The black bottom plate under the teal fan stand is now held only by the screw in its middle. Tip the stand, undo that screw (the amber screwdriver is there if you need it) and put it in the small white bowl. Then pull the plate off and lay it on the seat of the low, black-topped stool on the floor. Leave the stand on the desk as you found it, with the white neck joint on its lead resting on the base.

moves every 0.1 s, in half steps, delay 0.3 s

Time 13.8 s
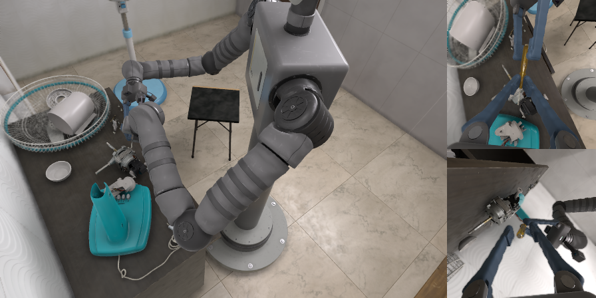C552 R429698427514519403579439499038e500687515 L430699414462583541592538510005e491665315

R500498497489508451500
R499498499493506468500
R500500500497502484500
R500500500499500496462
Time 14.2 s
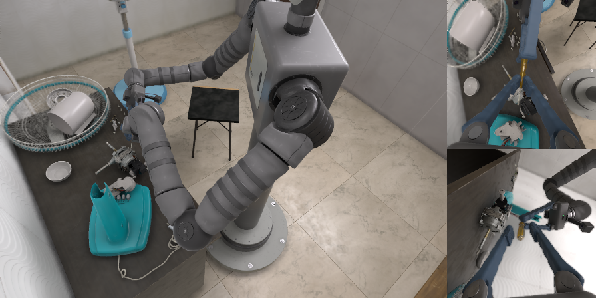C552 R429698427512503401547412503038e502690510 L430699414462583541592538510005e492665315

R500500500
R500500500500500500500
hold
hold
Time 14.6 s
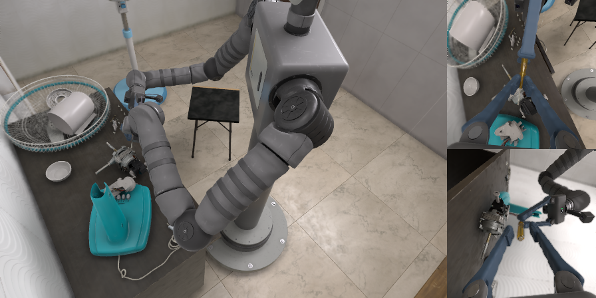C552 R429698427511500401537407504038e503691509 L430699414462583541592538510005e492665315

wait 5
L500500500500500500528
hold
hold
hold
hold
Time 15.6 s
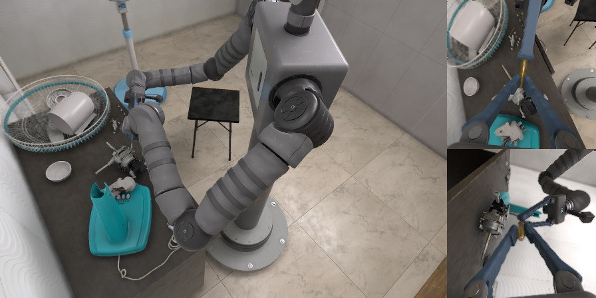C552 R429698427511500401537407504013e503691509 L430699414462583541592538510005e491665315

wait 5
L503494497
L508482491
L514466480501500499500
L523450466503500497500
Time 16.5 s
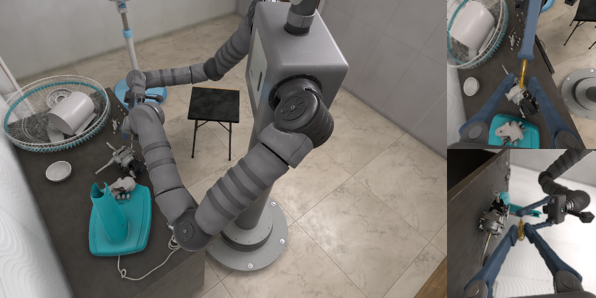C552 R429698427511500401537407504013e503691509 L430699414462583541592538510034e491665315

L526450442512498495500
L525462414520494490500
L525482390528492486503e606502406
L528494378531494483500
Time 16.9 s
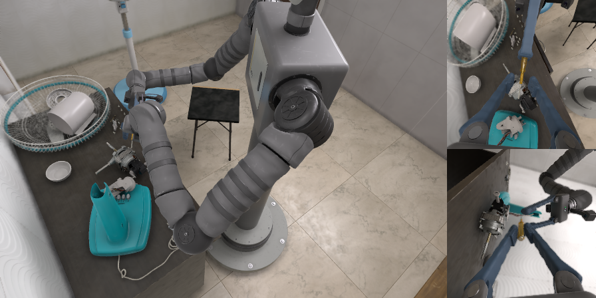C552 R429698427511500401537407504013e503691509 L432694411462582542592537511034e492662311

L537500376528496483511
L543504376523496487500
R500500500500500506500 L548508380519496488518
R500500500498500515500 L552512381516498488500
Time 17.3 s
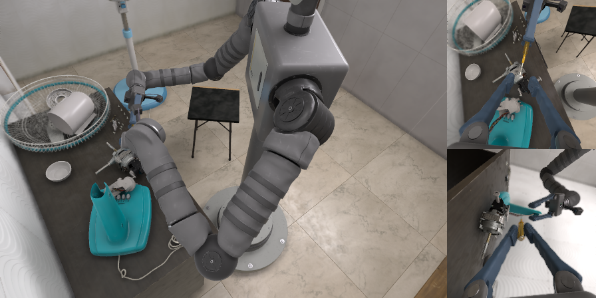C552 R429698427511500401537407504013e503691509 L437689394466578552594528519034e508661296

R499500499497500527500 L552514381515500490508
R499500499496500538500 L551516380515500490500
R500500500495500545500e500502494 L547518378513500491508e589424459
R500500500494500548500 L540518379515500492500
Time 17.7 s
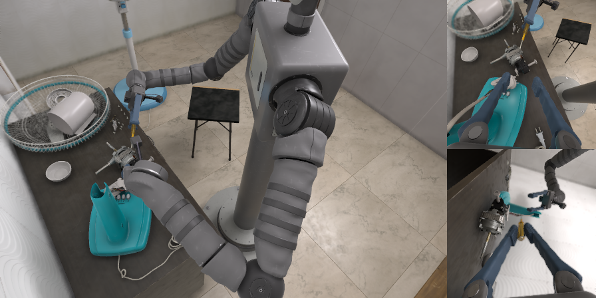C552 R429698427511500401541409504013e503691510 L445690372471573562595518524052e530653281

R500500500494500548500 L526518378516500494508
R500500500494500548500 L507518376520498496500
R500500500496500544500 L477514381526496499507
R500500500496500538500 L444510392533492501500
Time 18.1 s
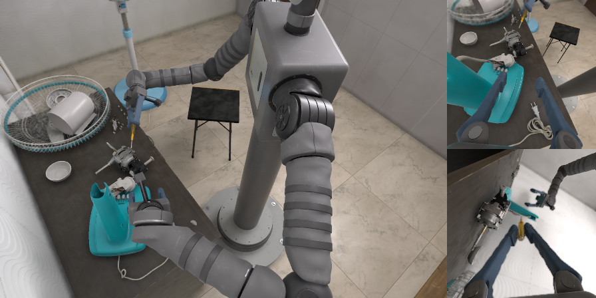C552 R429698427511500401562422507013e503691509 L454693350475569568596510526068e547640273

R500500500497500527500 L420504416534492502507
R500500500498500515500 L407500441534490502500
R500500500500500506500 L414498464527492503500
L432496480521494503500
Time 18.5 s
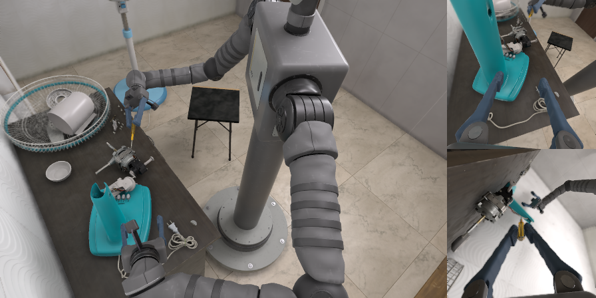C552 R429698427511500401581442509013e503691509 L452696328474558577596505529083e550639272

L455496492513496502500
hold
hold
hold
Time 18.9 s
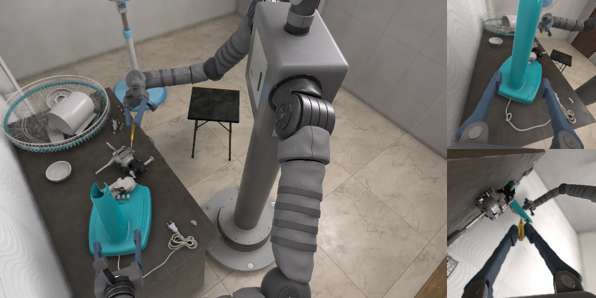C552 R429698427511500401585448509013e503691510 L437696319469543585594500534090e538652279

hold
L495504510501502501500
L489508521504506502500
L482514540507510502500
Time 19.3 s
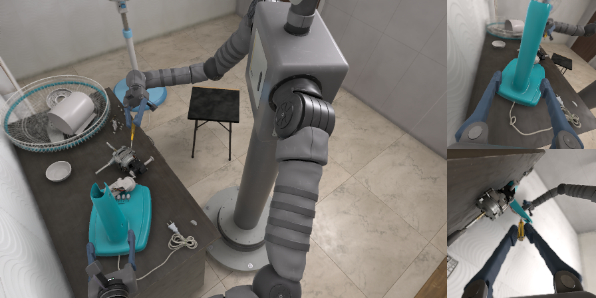C552 R429698427511500401585448509013e503691510 L434696319468541586594500535090e536654280

L477518552510514502500
L478522562510518502500
L481522565510518502500
L485520564510518502500
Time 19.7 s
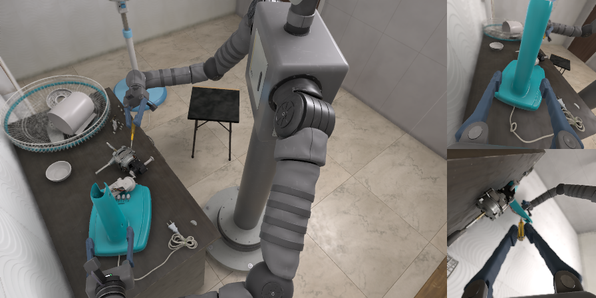C552 R429698427511500401585448509013e503691510 L432697323471538588595500531090e532656282

L489516560510518502500
L491514550508516503500
L495510539507512502500
L499506523
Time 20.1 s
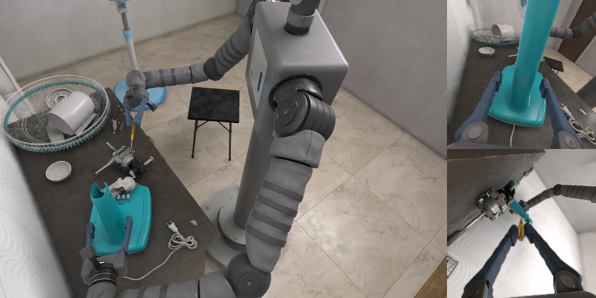C552 R429698427511500401585448509013e503691510 L429701335481531593598499520090e523661288

hold
hold
L500500500500500500460
L500500500500500500460
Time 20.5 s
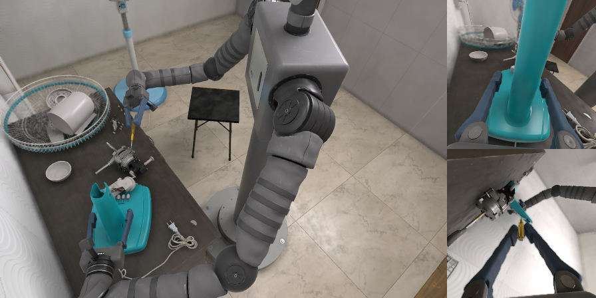C552 R429698427511500401585448509013e503691510 L428703341487527595599500514090e516664293

L500500500500500500460
hold
L500500500500500500460
L500500500500500500473
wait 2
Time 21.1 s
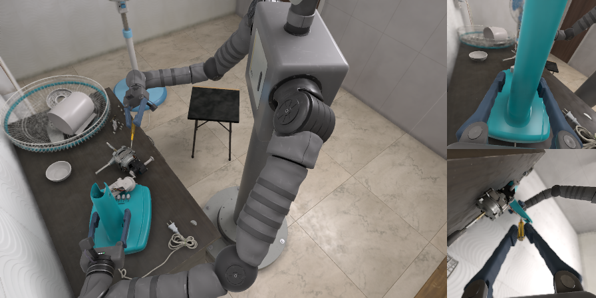C552 R429698427511500401585448509013e503691510 L428703341487527595599500514061e516664293

hold
hold
hold
hold
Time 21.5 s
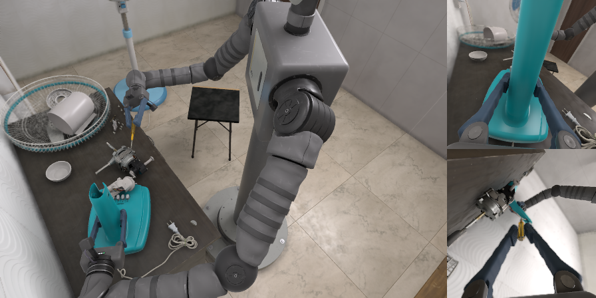C552 R429698427511500401585448509013e503691510 L428703341487527595599500513048e516664293

hold
hold
L513496497500500497500
L527490492501500492500
L549478489503500479500
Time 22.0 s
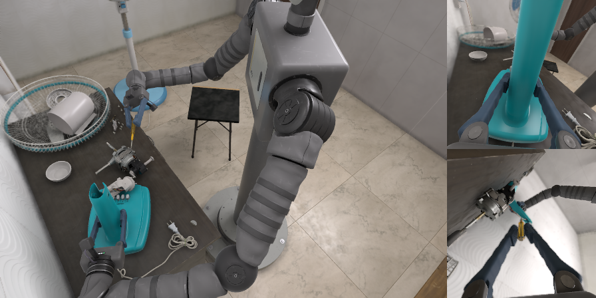C552 R429698427511500401585448509013e503691510 L428703341487527595599500513048e516664293

R501500499499500499500 L559468488506502468500
R499498496496502493500 L550464490508500461500
R501494492493504483500 L536466492508500458500
R498490486486508469500 L520470496508500455500
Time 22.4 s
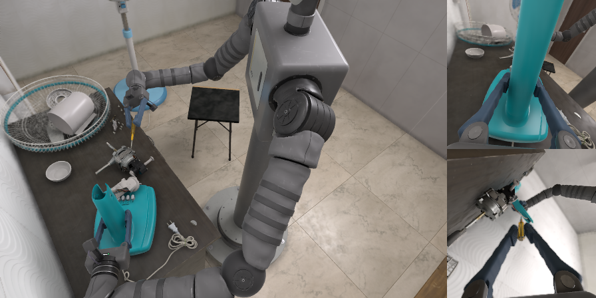C552 R429698427511500401585448509013e503691510 L434701340489528595599492514048e520663290

R498488480478512458500 L510476499508500455500
R496486477473514449500e544534450 L501480501508498455500
R496484474472516447500e552536444 L498484504508496458500
R496484474472516445500e556534442 L499488501511488461500
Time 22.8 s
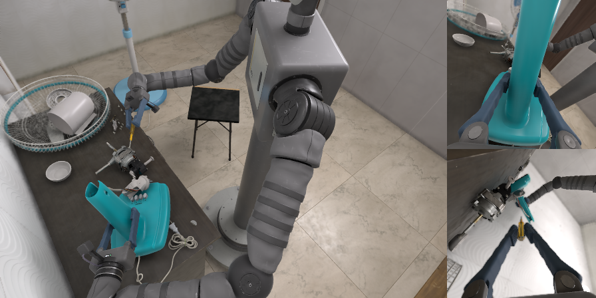C552 R429696425507493401578438510013e504692508 L440696339496526596593466513048e523659287

R496484474472516445500e560532441 L500492500513480464500
R496484474472516445500e563530439 L501496499513472467500
R494484476472516445500 L501498499513468470500
R494486476472516445500 L501500499513466472500
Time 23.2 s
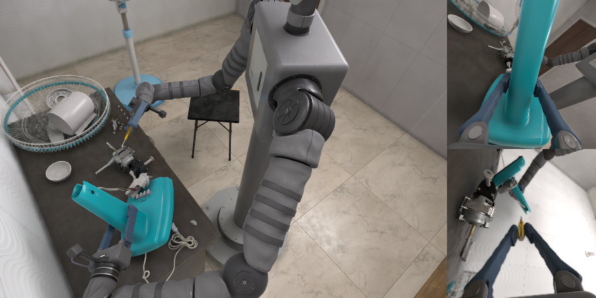C552 R428694420493477403555418516013e513698499 L440693339498522598581442514048e520659287

R494486476472516445500 L502500496513466472500
R496488474472514445500 L502500496513466472500
R494486476471516446500 L502502496514466471500e567508491
R494488476471516446500 L503502495516466473500
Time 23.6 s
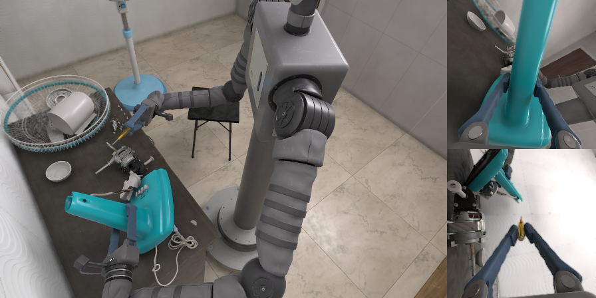C552 R427691416474467409526407527013e524703488 L440693339482516597565428524048e530661285

R494486476472516447500 L503504492517466474500
R494486481476512455500e545502511 L501504489515472478500
R495484486478510463500e511502600 L502506487515478484500
R498496489484508466500e486498638 L501506489513482488500
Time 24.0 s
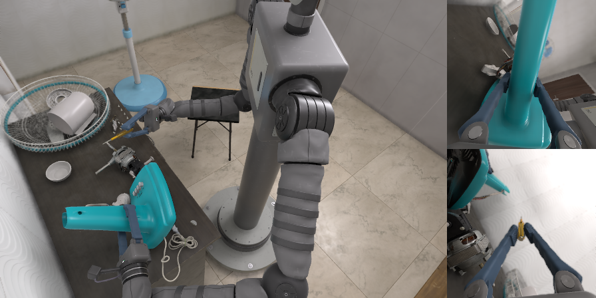C552 R426689411454464419498409542013e537705476 L440694338464513592546416530048e542662283

R501502486484508464500e483492614 L501508486515480487500
R500502482481510455500e487492576 L501510480519474486500
R502498475478512448500e490492549 L502514475522470483500
R508498466478510442500 L502516472524466482500
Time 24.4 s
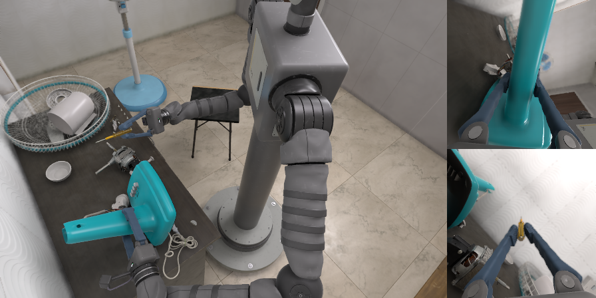C552 R425686408441467427480418554013e541705486 L440696336451511587533410529048e550662283

R519504459481504439500 L503516470525466480500
R531506451484496440500 L502518469528468480500
R543512446488490441500 L499522469531474481500
R550514442492484443500 L493528468535482479500
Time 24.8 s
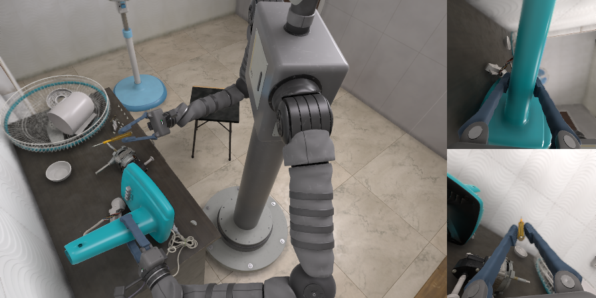C552 R426686403427479435460436565013e539704497 L440699331436506577518404523048e558664284

R559516440495480446500 L489532467538490480500
R563518439497476449500 L486536467541494480500
R565520437499472453500 L485536468539498481500
R567520437500470455500e483502478 L486534472535498482500
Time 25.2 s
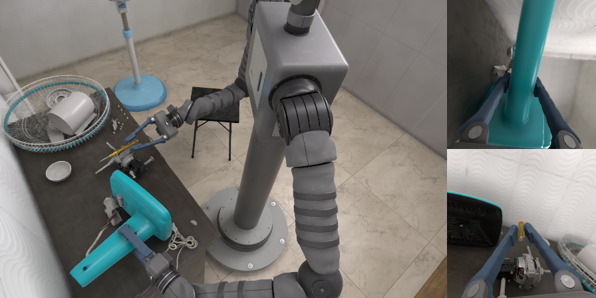C552 R433688394427501431437460566013e538703498 L440703326426501567503400506048e565668288

R566518439498472456500e489504464 L489530478531500483500
R565518437500472457500e496506450 L492526485526500487500
R553516442499476463500e499506442 L494520490519500491500
R530514449500484476500e505504439
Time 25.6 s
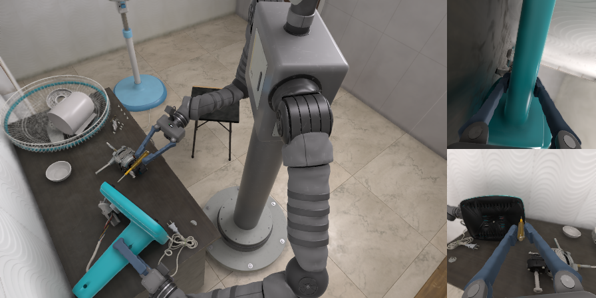C552 R443691384440517422420479556013e535703496 L437709321425495565493401485048e559673291

R512512462499490487500e509504444 L499504499
R500506479
hold
hold
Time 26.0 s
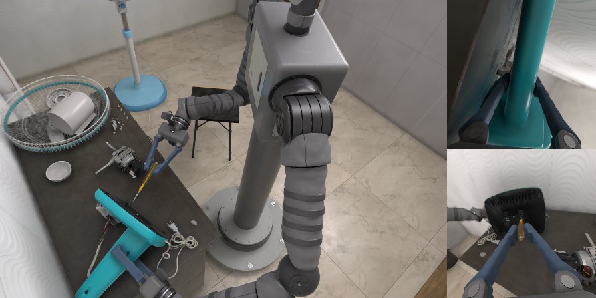C552 R453694373458529414410499544013e535705486 L436713318424492565487405473048e555675293

R500500500
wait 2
L500494500501498501500
L500488500500496500500
L500486500499490499500
L499484499500486497500
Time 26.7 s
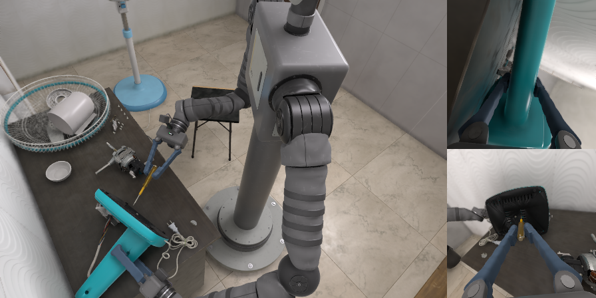C552 R453695371459529413409500542013e536705481 L436713318424492565487405473048e555675293

L497490497502482496500
L499494496502480496500
L500500497502482496500
L501502499503486497500
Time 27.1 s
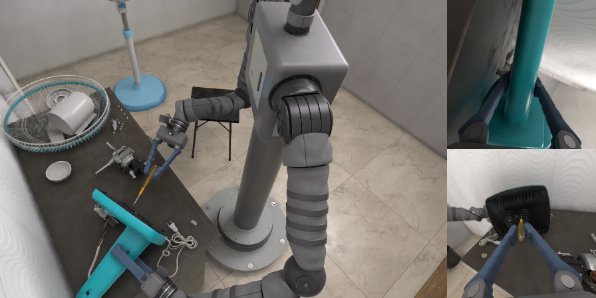C552 R453695371460529413409500542013e536705482 L436712318421495561487404474048e560675293

L500508500
L500510500
L499508501
hold
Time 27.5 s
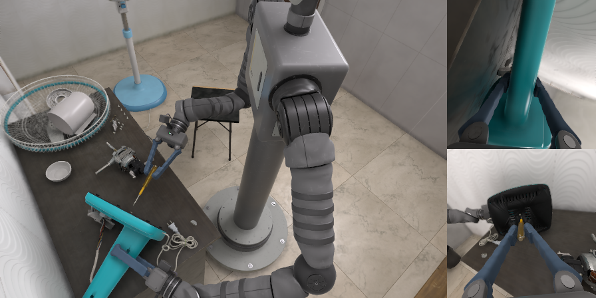C552 R453695371459529413409500542013e536705482 L436712318414497551487404474048e566676294

hold
R498502491503502500500
R495504483504502499500e515500460
R496506474506504500500e520500445
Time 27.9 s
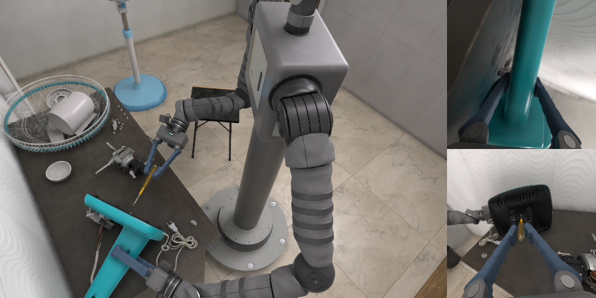C552 R453695371459529413409500542013e536705481 L436713318414497550488405473048e565677295

R494506476506504500500e522498443
R494506478e518496452
R494506484e514496461
R496504490501500499500
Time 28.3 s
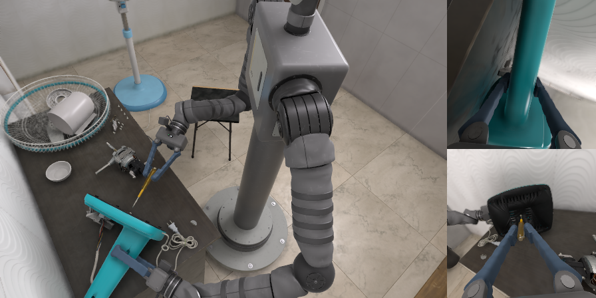C552 R452695368459531414410499543013e538705476 L436713318414497550488405473048e565677295

hold
Re508498488
R500502497e514498482
Re518498478
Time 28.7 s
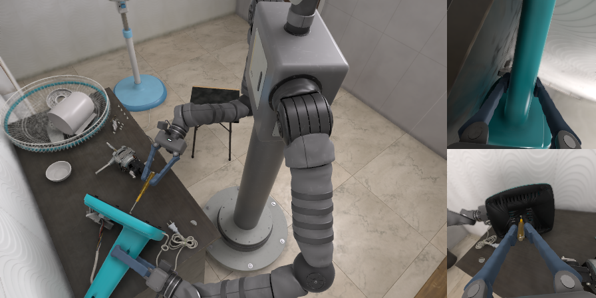C552 R451696366457532416410498545013e540704469 L436713317414497550488405473048e565677295

R502502496
Re512498484
R502502496
R502502496
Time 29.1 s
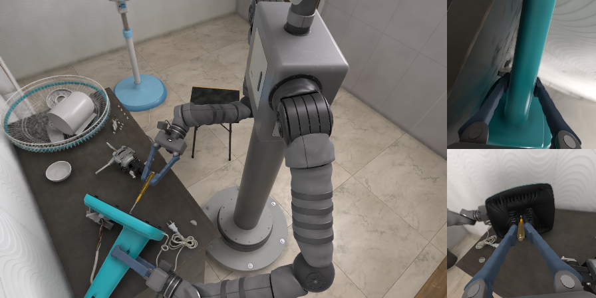C552 R451696366457533416410499545013e542704467 L436713317413496550488405472048e565677296

R502502496
R503502495
hold
hold
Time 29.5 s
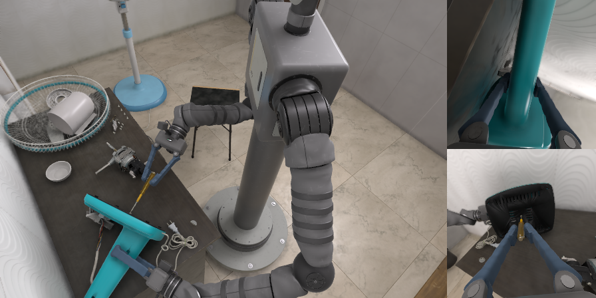C552 R452696365457533416411498545013e544704465 L436713317413496550488405472048e565677296

hold
hold
R499502499
R496502498500498503500
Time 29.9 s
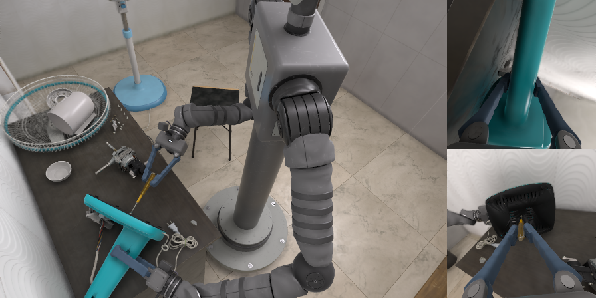C552 R452696365457533416411498545013e545704464 L436713317414496550488405472048e565677296

R496502498510490520500
R496502498521484545500
R497502497535474573500
R497502497545468593500
R497500497553464605500e414496587
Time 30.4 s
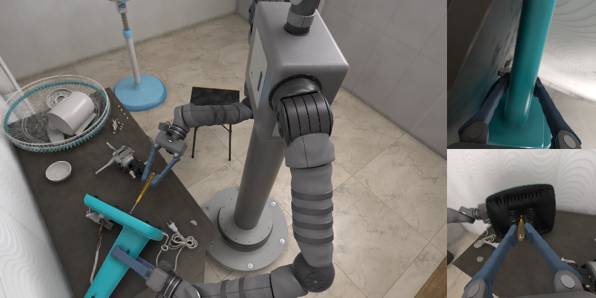C552 R452697365457533416410491542013e544704465 L436713317413497550488405473048e565677295

R497500497554462609500
R497500500554462609500
R497500500553462608500
R499500499553462608500
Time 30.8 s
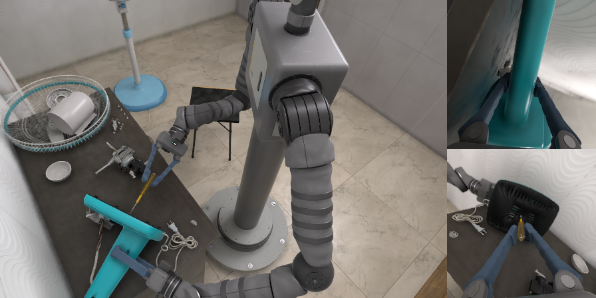C552 R452697365455531416425436516013e534705477 L436713317413496550489405472048e565677296

R499500499553462608500e403460562
R499500499553462608500
R497498500553462608500
R497498500554462609500
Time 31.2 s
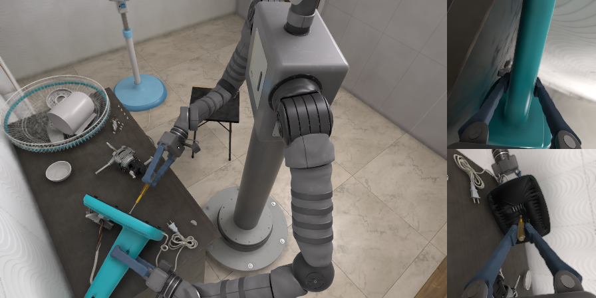C552 R452697365455529416482405477013e518701491 L435713317413496550488405472048e565677296

R496498498554462609500
R499498499553462608500e406434530
R499498499553462608500e406428524
R499498499553462608500e411424517
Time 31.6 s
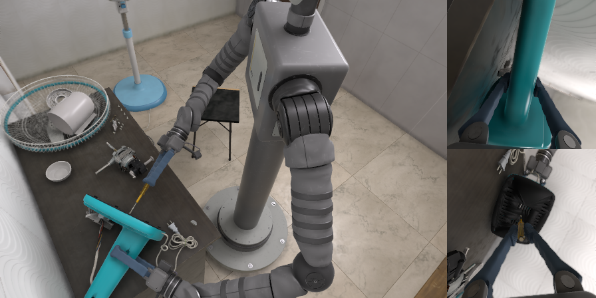C552 R452697365456527415549428451013e502693500 L435713317413496550488405472048e565677296

R499498499554460609500
R499498499554462609500
R496498498553462608500
R496498498553462608500
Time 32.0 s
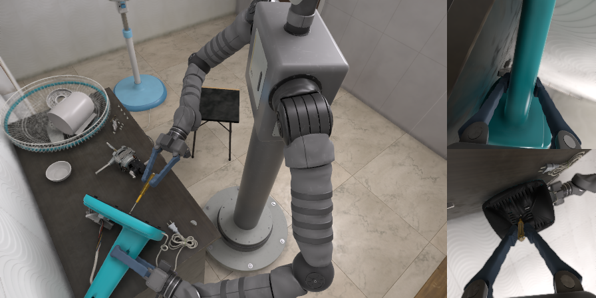C552 R452697365458527413588491454013e487682504 L435713317413496550489405472048e565677296

R496498498553462608500e425406481
R497498497553462611500e428402473
R497498497552462609500e434400465
R496498498552462609500e442400458
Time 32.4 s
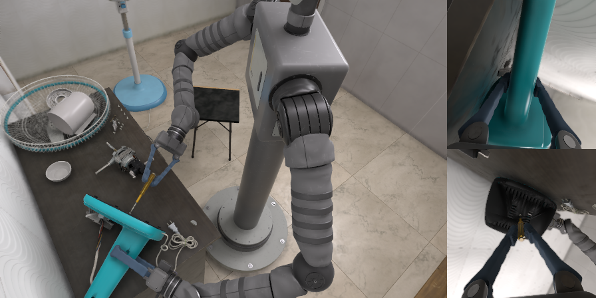C552 R452697365460529413579560484013e473668505 L435713317413496550488405472048e565677296

R497496497552462609500e448398450
R497496497553462611500e453396441
R497496497554462609500e460396434
R497496497553460608500e467398427
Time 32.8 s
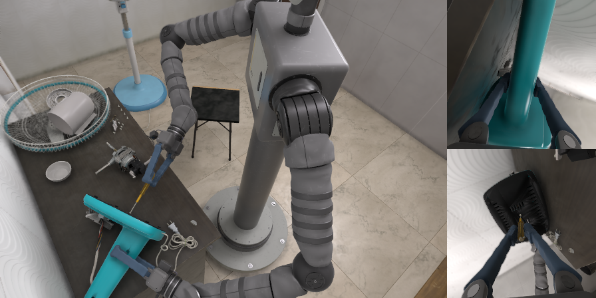C552 R452697365461531413524594522013e461650499 L435713317413496550489405472048e565677296

R497498497553460608500e478414434
R497498497552460609500e488450457
R497498497552460609500e496474474
R497498497553460608500e499492487
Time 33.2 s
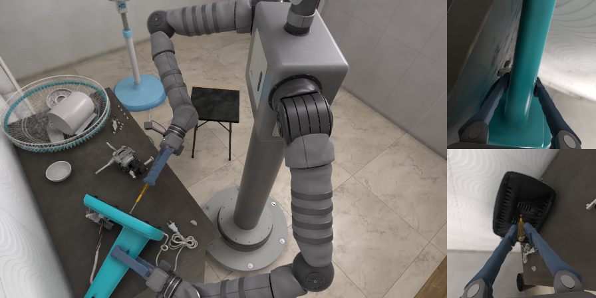C552 R452697365460533415457575550013e454632488 L436713317413496550489405472048e565677296

R497498497553460608500e501498492
R499498496553462608500e499502493
R497498497549464603500e500508497
R499498496534474571500e500508500
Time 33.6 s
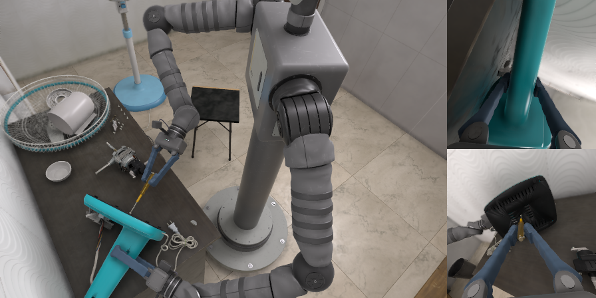C552 R452697365458534416414513548013e452625482 L436713317413496550489405472048e565677296

R497498497518486538500
hold
hold
hold
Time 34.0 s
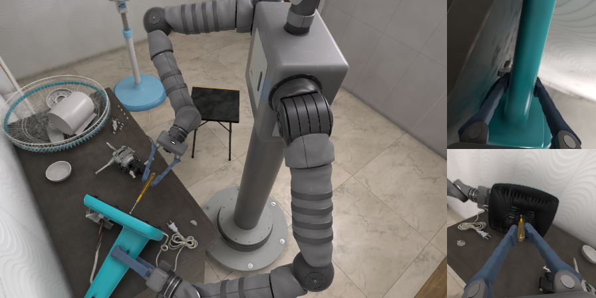C552 R452697365456533416415455527013e452626481 L436713317413496550489405472048e565677296

R497498497518486538500e500498494
R497498497535474573500e500504497
R497498497548464599500e501508499
R497498497552462606500e501510501
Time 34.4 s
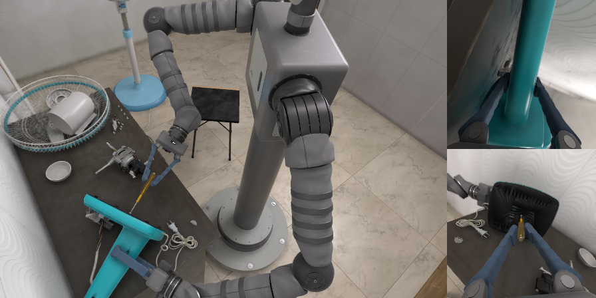C552 R452697365456533416416451525013e452626481 L436713317413496550489405472048e565677296

R497498497552462609500e501514504
R497498497552462609500e499494487
R497498497552462609500e497462457
R499496496552462606500
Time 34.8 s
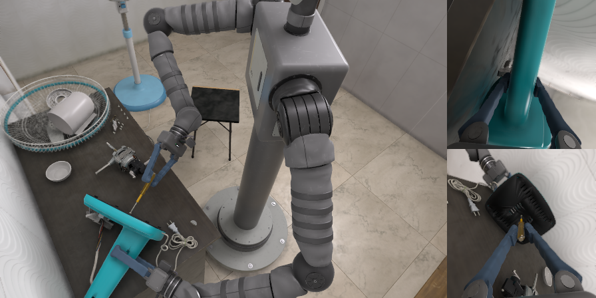C552 R452697365455531416448414495013e453627481 L436713317413496550489405472048e565677296

R499496496545466593500
R497496497537472574500
R500496500516486536500
R501496504497500500500
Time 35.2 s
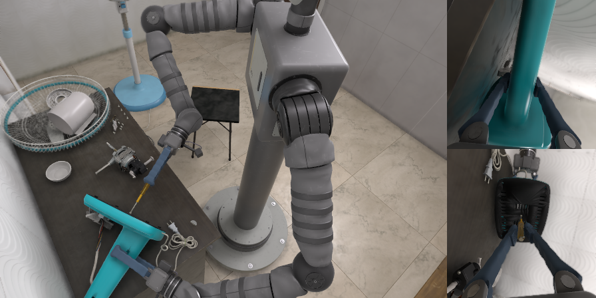C552 R452697365455529415523412458013e452622475 L436713317413496550489405472048e565677296

R505494509488506481500
R506492513486508478500
R506496510482510468500
R501498507475518450500
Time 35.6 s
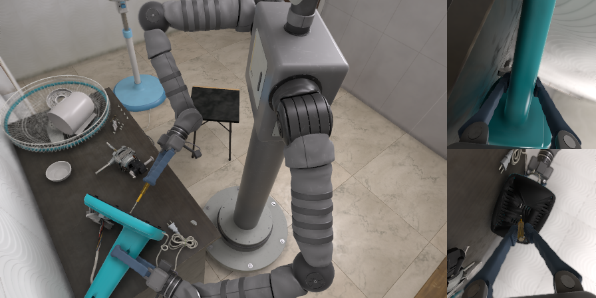C552 R452697366456528415543423452013e452616469 L436713318414496550488405472048e565677296

R500500503463526426500
R501500501453532408500
R501500501449534398500
R500500503447536395500
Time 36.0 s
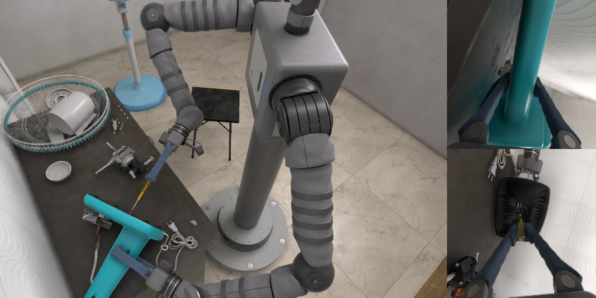C552 R453696367455528415517410461013e452620475 L436713318414496550488405472048e565677296

R499500501447536395500
R501500501445536393500
R500500500445536393500
R501500501447538395500
